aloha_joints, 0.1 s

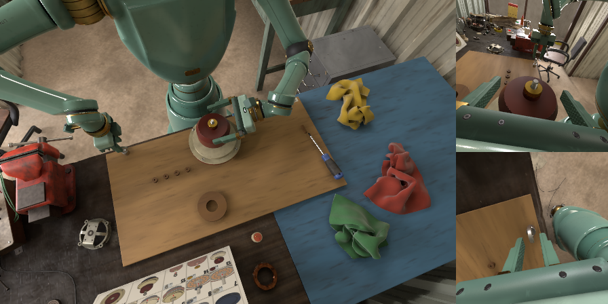R joints 103 77 -120 132 97 -83 -6, 341 -329 84, 0 0 -100, -100 4 0, 29. L joints 42 30 -43 103 125 -75 -39, 427 0 177, -17 -93 -32, -99 17 1, 110. Torso joints 288. Base. Camera 770 -78 801, -36 13 -93, 34 94 0
[0.737, 0.528, -0.747, 1.805, 2.187, -1.309, -0.687, 1.00, 1.805, 1.343, -2.098, 2.300, 1.685, -1.451, -0.106, 0.26, 0.288, 0.000, 0.000, 0.000]

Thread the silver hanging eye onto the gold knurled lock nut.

[0.738, 0.527, -0.747, 1.803, 2.188, -1.309, -0.687, 1.00, 1.779, 1.324, -2.103, 2.279, 1.654, -1.420, -0.110, 0.26, 0.288, 0.000, 0.000, 0.000]
